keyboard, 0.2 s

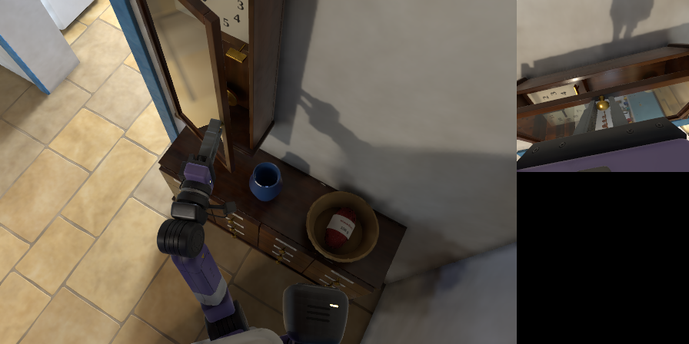R -87 771 424, 23 0 97, 0 100 0, 27. Camera 2191, 1 92 38, 100 -2 0

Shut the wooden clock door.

> d24 w21 q1 x27
